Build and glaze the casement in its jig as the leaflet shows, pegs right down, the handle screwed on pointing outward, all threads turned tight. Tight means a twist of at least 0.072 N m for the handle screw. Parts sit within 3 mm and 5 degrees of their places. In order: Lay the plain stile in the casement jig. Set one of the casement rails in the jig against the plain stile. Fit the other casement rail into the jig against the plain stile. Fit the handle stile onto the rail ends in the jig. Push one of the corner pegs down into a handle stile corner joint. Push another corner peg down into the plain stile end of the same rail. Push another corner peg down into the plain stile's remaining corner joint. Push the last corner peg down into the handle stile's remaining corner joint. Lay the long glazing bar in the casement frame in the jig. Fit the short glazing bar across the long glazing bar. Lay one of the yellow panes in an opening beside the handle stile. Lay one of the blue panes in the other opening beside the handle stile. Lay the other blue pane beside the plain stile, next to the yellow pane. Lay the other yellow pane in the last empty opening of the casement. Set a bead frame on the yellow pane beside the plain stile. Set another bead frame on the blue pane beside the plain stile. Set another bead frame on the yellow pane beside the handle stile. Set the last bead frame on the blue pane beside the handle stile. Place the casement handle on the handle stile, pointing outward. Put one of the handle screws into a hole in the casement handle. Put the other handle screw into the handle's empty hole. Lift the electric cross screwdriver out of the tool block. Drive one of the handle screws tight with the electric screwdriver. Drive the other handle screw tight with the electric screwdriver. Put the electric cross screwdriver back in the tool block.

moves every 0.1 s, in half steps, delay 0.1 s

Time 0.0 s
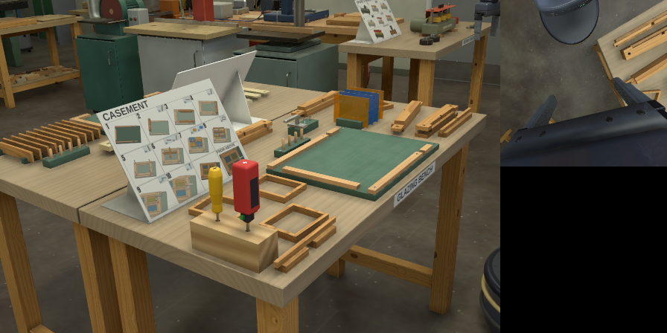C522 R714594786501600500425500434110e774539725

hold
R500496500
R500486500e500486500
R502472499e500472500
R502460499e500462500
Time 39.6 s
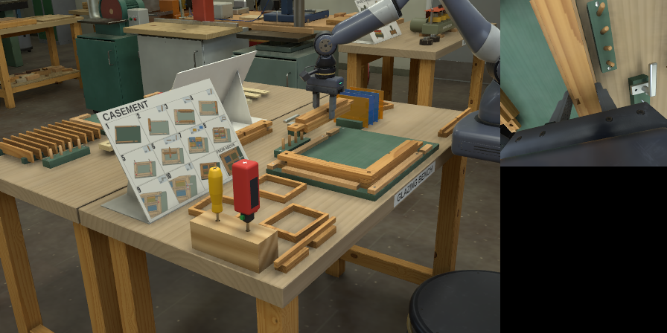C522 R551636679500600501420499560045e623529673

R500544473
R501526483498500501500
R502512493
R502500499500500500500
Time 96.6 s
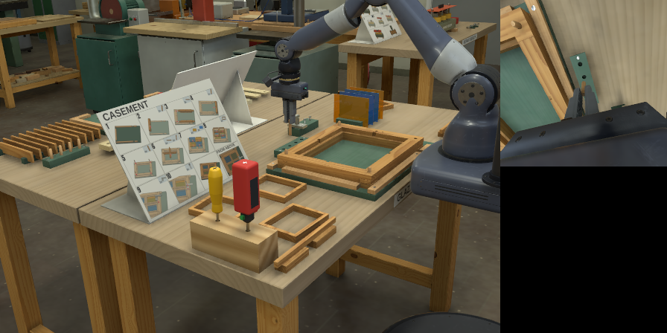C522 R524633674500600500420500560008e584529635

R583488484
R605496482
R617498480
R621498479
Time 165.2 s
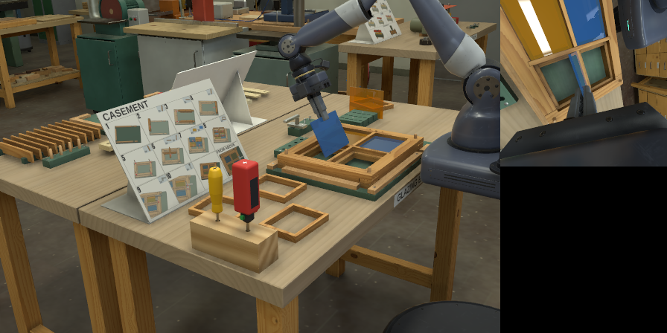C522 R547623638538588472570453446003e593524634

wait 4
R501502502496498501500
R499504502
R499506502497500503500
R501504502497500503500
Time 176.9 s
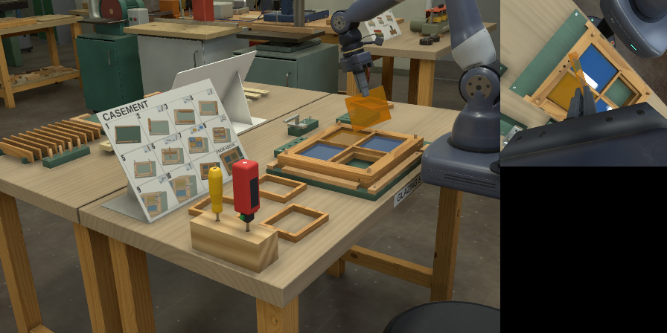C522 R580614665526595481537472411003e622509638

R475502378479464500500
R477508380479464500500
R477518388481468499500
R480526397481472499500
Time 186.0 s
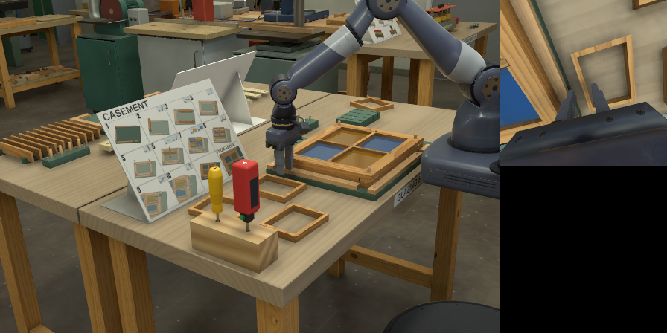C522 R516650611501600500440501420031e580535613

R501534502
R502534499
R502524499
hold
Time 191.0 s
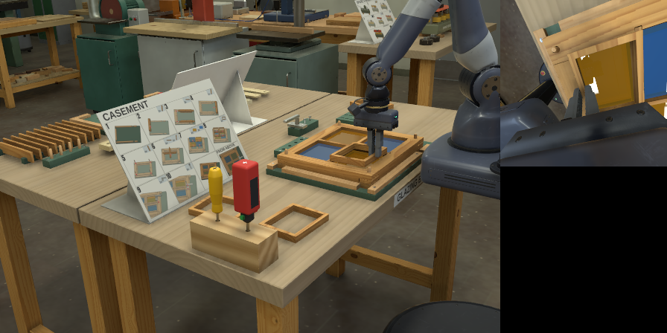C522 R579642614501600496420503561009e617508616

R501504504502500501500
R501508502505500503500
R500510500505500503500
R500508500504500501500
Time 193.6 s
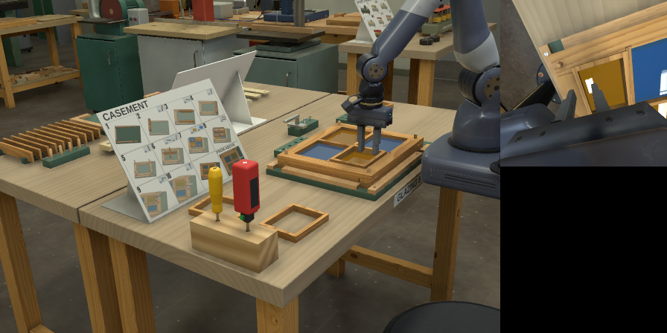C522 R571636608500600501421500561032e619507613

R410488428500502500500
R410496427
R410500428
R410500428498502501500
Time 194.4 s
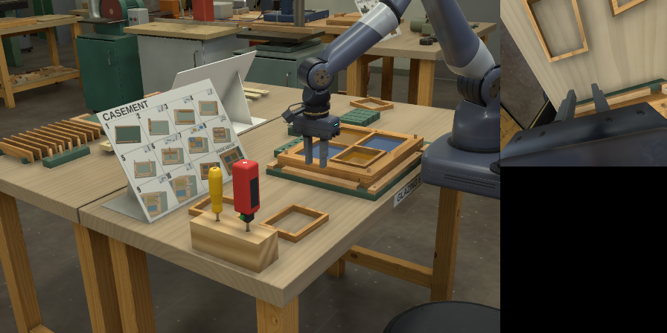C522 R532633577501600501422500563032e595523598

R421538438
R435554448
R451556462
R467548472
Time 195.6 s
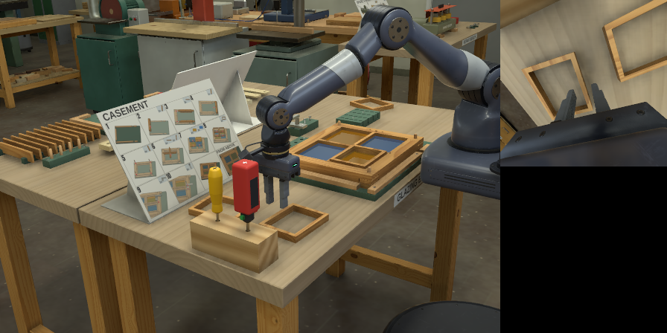C522 R508650558500600501423500564032e576549586

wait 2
R502516499
R504534499500498500500
R504536499
R502524499
R502512499
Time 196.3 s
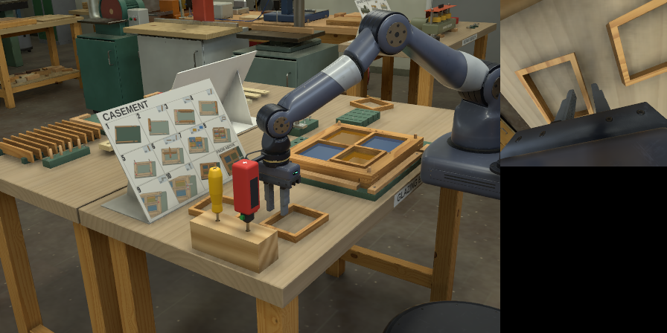C522 R508656558501600501423500564032e575552585

R502502499499500502500
R502498501
R501496502500500500468
R501498502
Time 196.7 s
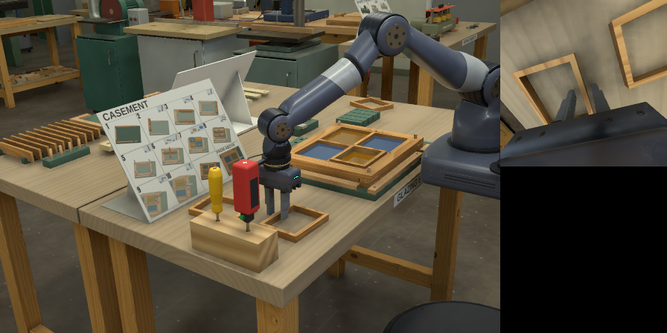C522 R508658557500600500423500563032e575553585

hold
hold
hold
hold
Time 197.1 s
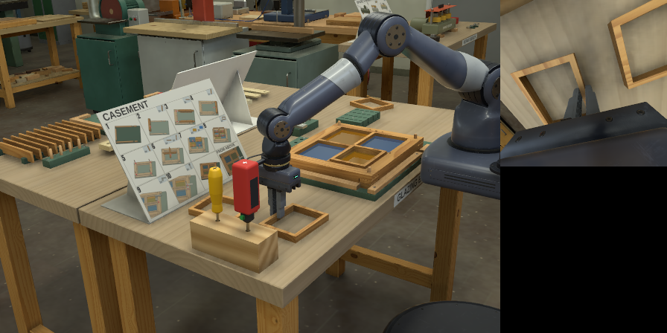C522 R508658558500600500423500564010e575553585

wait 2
R504476507
R507450517
R513424536
R518410553
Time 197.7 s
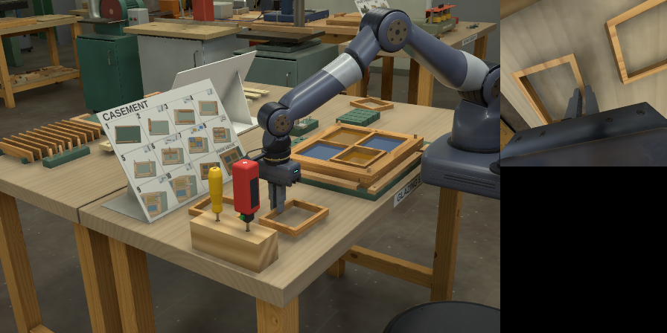C522 R509653559500600500423500563009e576549586

R523410572500498500500
R527424586
R529452600
R533476613
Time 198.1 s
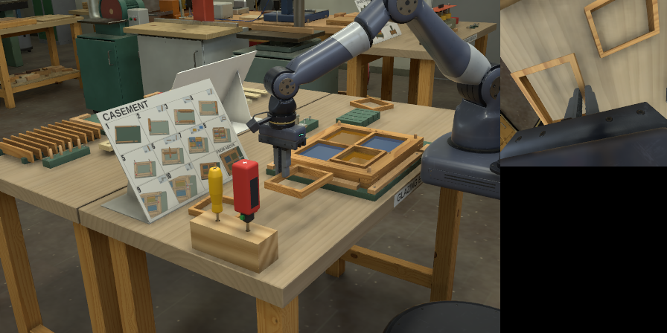C522 R513635574499600500422499563009e584534596

R536492616499498498500
R536496616
R535498619
R535500619502498499500
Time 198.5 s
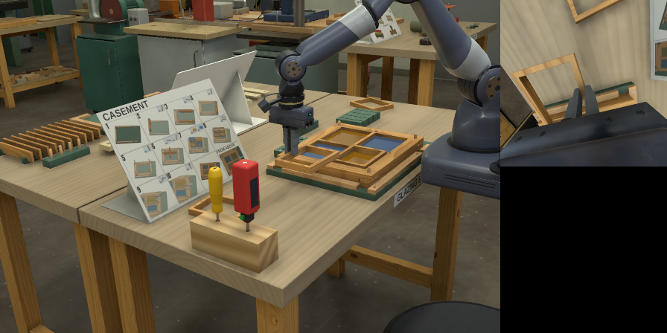C522 R521632599500600499422500562009e590525608

R536500616
R537504618500498500500
R533512613
R532524601
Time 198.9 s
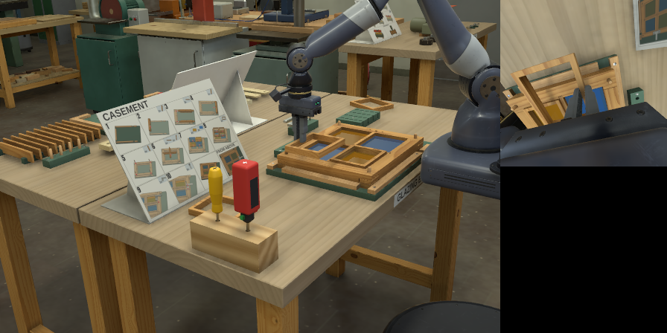C522 R528632625500600499421500561009e595521620

R526530582
R520530561502498501500
R515524544
R510514528500500500500
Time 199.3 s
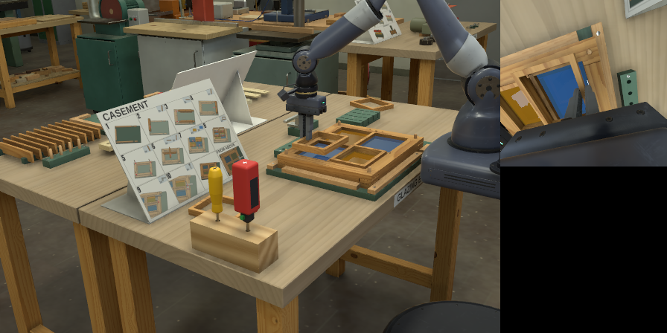C522 R534638643500600500420500560009e595522629

R506506513
hold
hold
hold
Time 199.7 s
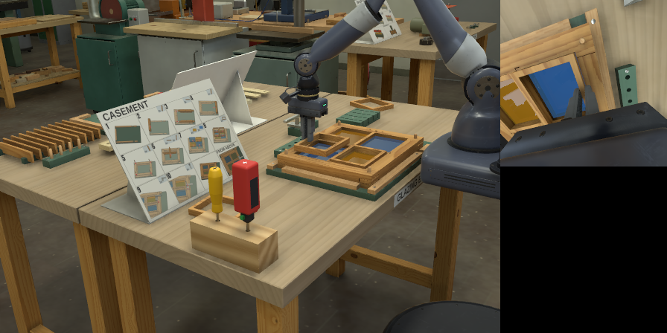C522 R535641646500600500420500560009e594523631

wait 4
R501502502501500502500
R501506502499500504500
R500506500500500506500
R502504499500500506500
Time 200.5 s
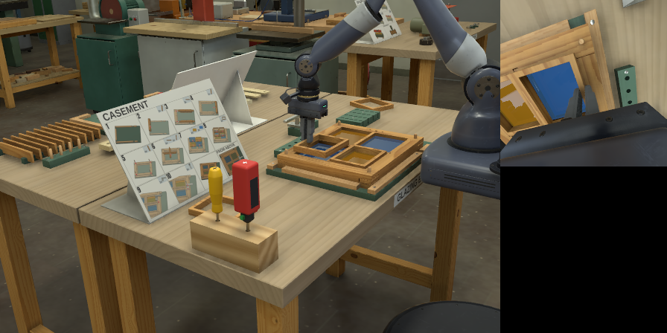C522 R534642647498600499420499560009e594523631

R504502501
R507502502
R507500502
R508500500
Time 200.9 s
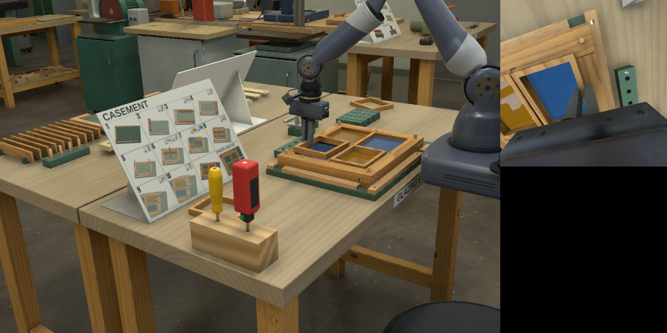C522 R535642647496600500420497560009e595522631

R506504500499500498500
R504508501500500494500
R502510499500500494500
R502508499501500496500
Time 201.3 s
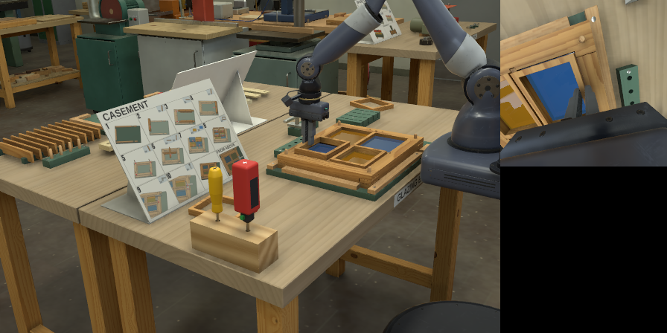C522 R535644647498600500420499560009e594523632

hold
hold
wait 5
R502504499
R502508499
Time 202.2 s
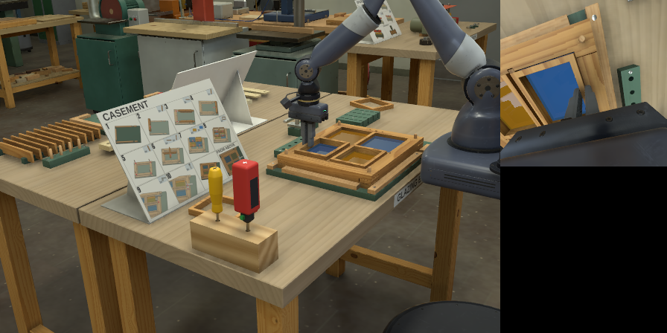C522 R535645647500600500420500560009e592524632

R502506499
hold
hold
R502500499500500500510
R502498499500500500509
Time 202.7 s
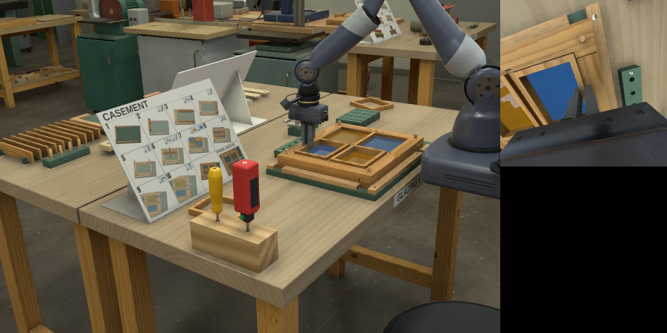C522 R535645647500600500420500560009e592525632

hold
hold
R502498501
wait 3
R506482507
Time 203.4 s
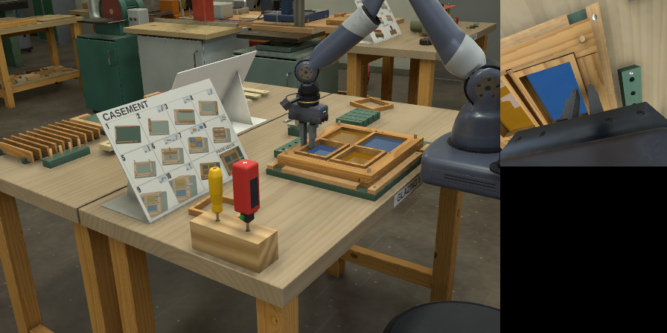C522 R535645646500600500420500560018e592525632

R514468519500502500514
R530462545501504502500
R546464570500506500500
R558466589500508500500
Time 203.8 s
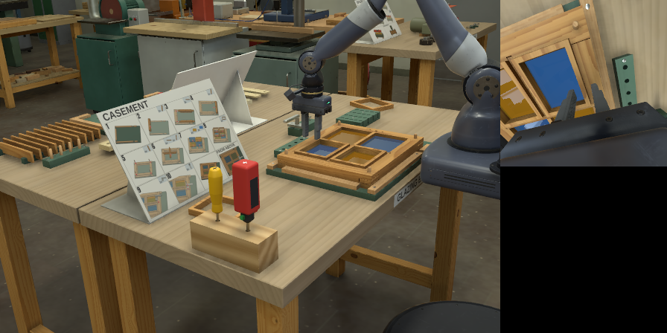C522 R539639653499600500422499562032e597521633

R565468602500508500500
R569478607500508500500
R570488611500510500500
R570496611499510498500
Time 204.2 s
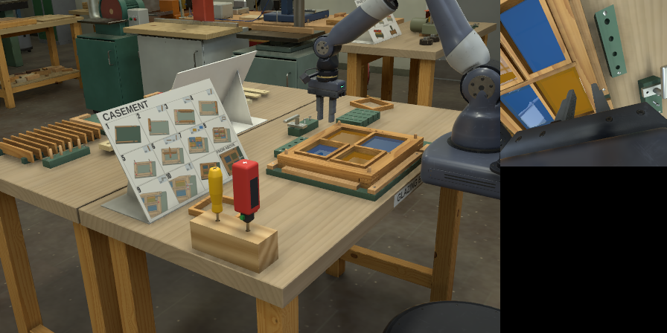C522 R553634676499600500426500567032e606517642

R570498609501510498500
R570500611502510499500
R570500609502508499500
R570500609502508499500
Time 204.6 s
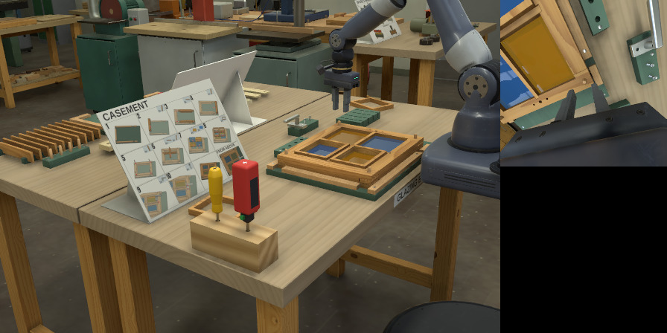C522 R569633699499600499431500572032e613518653

R570500611502510499500
R570500611500510500500
R570500611499510498500
R568500609501510498500
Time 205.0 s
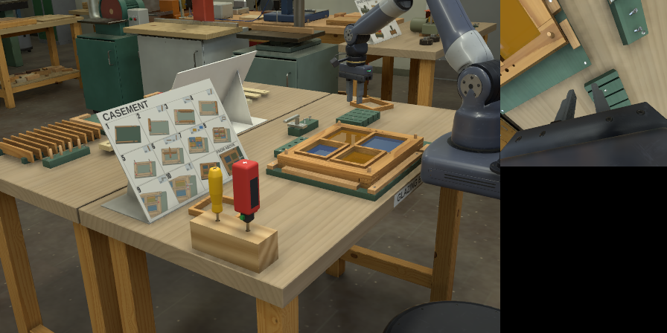C522 R584633723499600499436500577032e619522665

R568500611502508499500
R570500609502508499500
R569502607502510499500
R567512607502510499500
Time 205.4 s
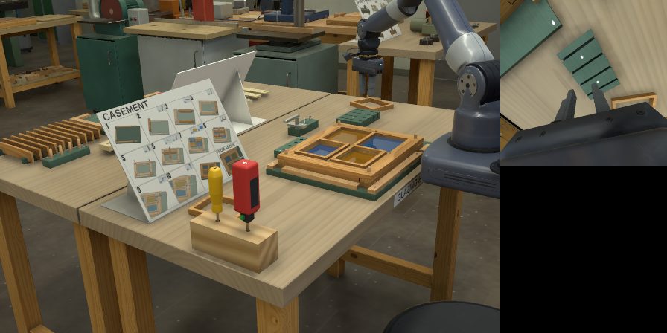C522 R599634748500600499442501581032e625531678

R563526602500508500500
R561542595500508500500
R555554586502508499500
R543554569502506499500
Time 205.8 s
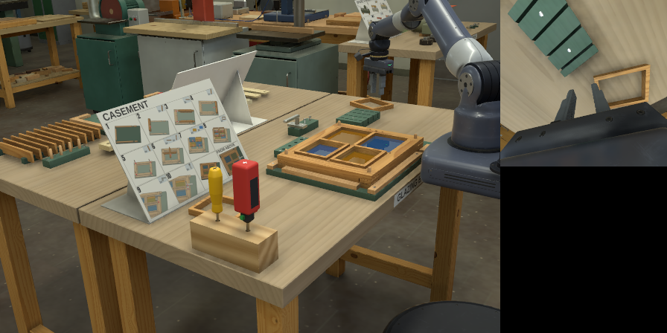C522 R613641770500600499447501585032e631547692

R534544552502504499500
R523530535502504499500
R515520523
R507508510
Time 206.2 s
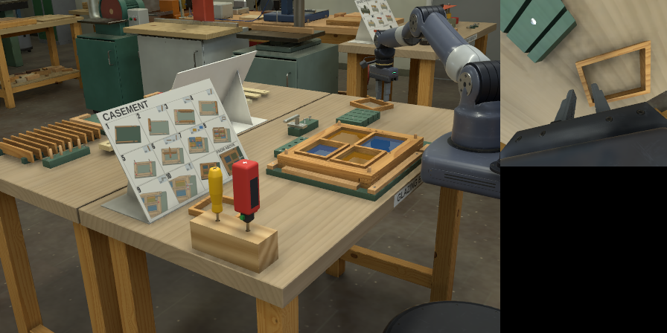C522 R620650780500600499450501587032e635564701

hold
hold
hold
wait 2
R497496497
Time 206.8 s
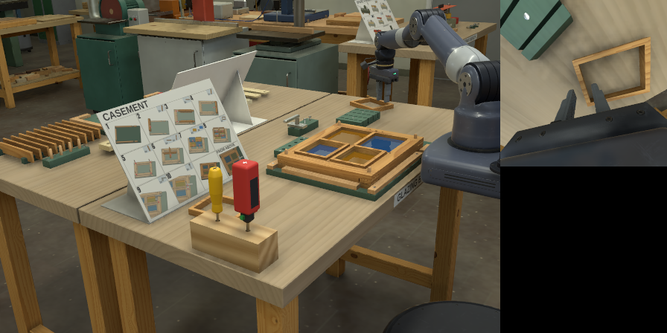C522 R620651781500600499450501587032e635566702

hold
R499498496
hold
hold
hold
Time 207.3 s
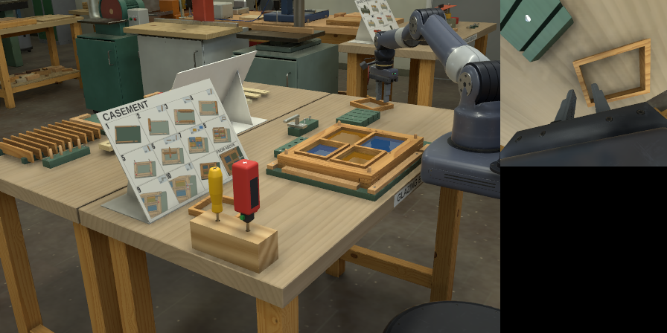C522 R620651781500600499450501587032e635566702

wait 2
R501516498
R503532497
R503532497
R501522498
R499510498502500499500
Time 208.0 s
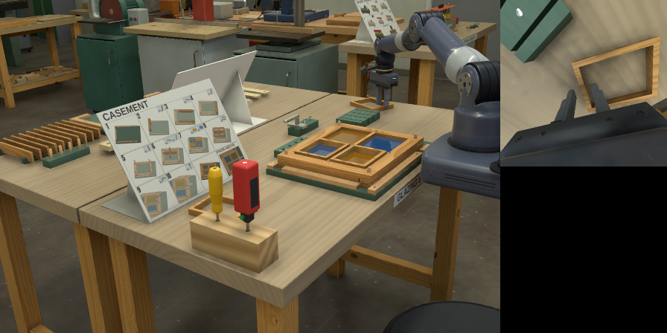C522 R620656781500600499450501587032e635568703

hold
R501498498
R501498498500500500468
hold
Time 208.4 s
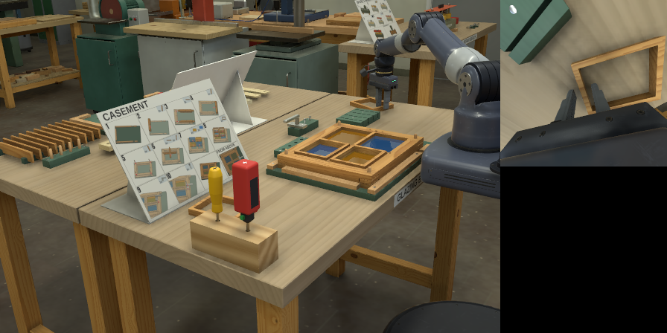C522 R620658781500600500450500587032e635569703

hold
hold
hold
hold
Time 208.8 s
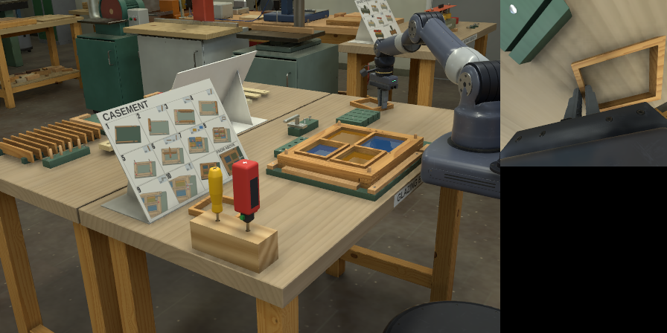C522 R620658781500600500450500587009e635569703

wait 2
R498476494500498500500
R496450487500494500500
R490420474501486502500
R486402460500480500500
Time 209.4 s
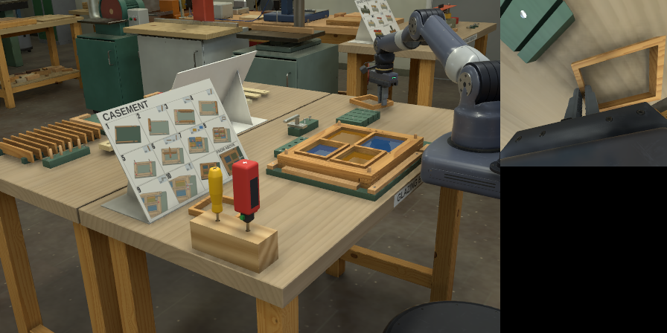C522 R620653780501600500449500586009e634565701

R483390455500476500500
R481392451500474500500
R477400444500470500500
R474418433498464501500
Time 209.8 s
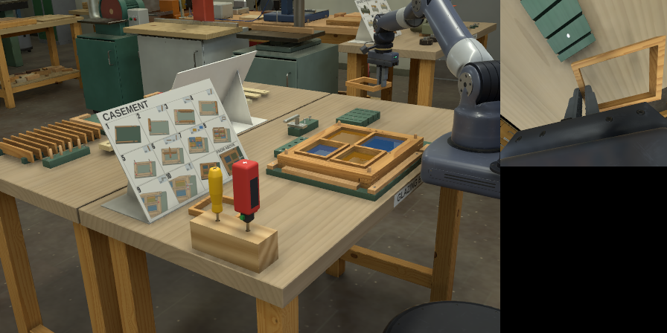C522 R616631771500600501434500576009e634545692

R467446418498454501500
R461470403500446500500
R456488394500440500500
R453494389500438500500
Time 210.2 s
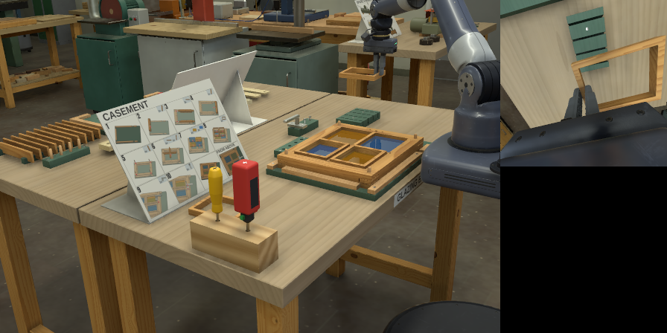C522 R609618754500600500413500550009e632529678

R455498388500438500500
R454498386500438500500
R454498386498436501500
R453500389498436501500
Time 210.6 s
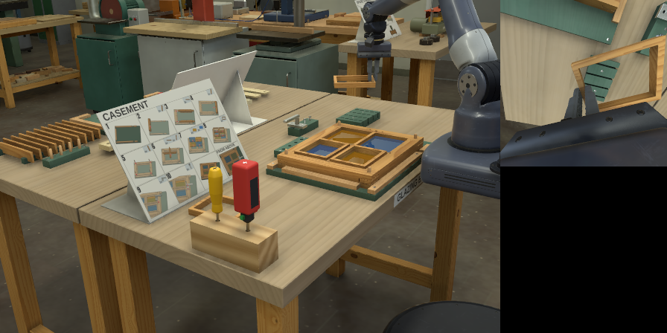C522 R598618730500600501400500504009e629517662

R453500389498436501500
R455504388500438500500
R457522396500442500500
R462542405498446501500
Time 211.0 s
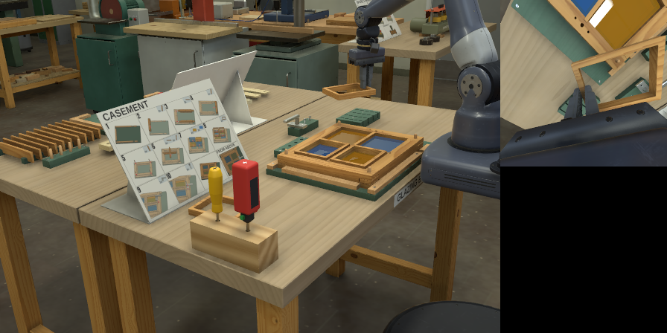C522 R588618706500600501410501457009e628511648

R467562424498456501500
R474572439498466501500
R480566452498474501500
R485552465500480500500
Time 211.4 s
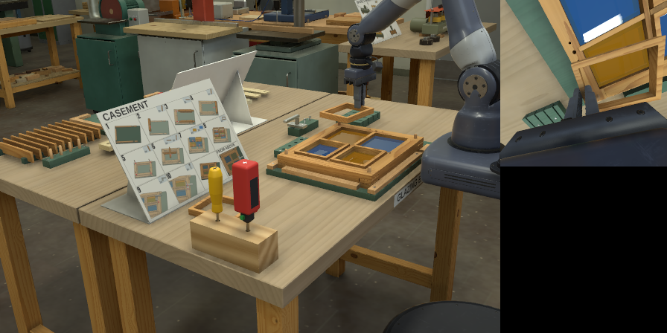C522 R580631688501600500430500428009e622511646

R493536475501486502500
R495522485501490502500
R498510492
hold
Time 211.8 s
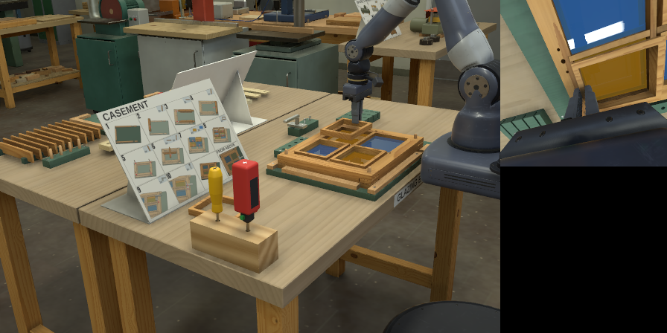C522 R577640682500600500439500420009e617514647

hold
R502498499
hold
hold
R502500501
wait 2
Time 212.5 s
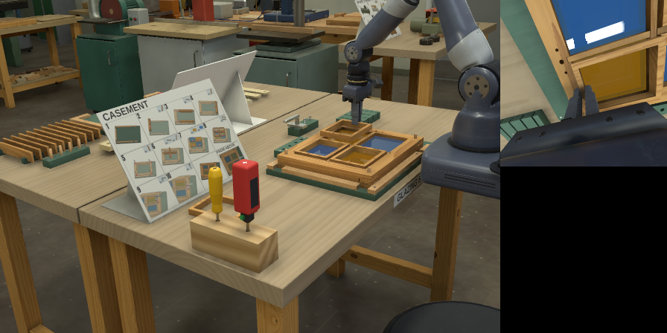C522 R577640682500600500440500420009e616514647

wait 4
R502502501
R501504504502500501500
R502506506505500503500
R501506504507500502500
